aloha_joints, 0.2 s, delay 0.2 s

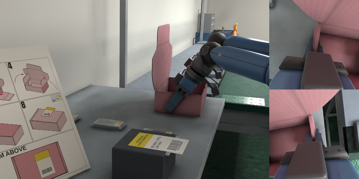R joints -8 -3 101 0 -63 -1, 538 -152 44, 57 8 -82, 15 -99 0, 13. L joints -28 -3 98 -21 -69 39, 502 75 27, 55 8 -83, 15 -99 0, 13. Torso joints 739. Base. Camera 158 1086 358, 41 -87 -25, -90 -43 2
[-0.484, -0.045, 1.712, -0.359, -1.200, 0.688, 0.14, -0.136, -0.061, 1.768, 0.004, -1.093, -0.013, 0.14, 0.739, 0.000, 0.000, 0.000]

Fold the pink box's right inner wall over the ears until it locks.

[-0.489, -0.050, 1.697, -0.383, -1.164, 0.704, 0.10, -0.133, -0.056, 1.734, 0.007, -1.065, -0.017, 0.12, 0.739, 0.000, 0.000, 0.000]
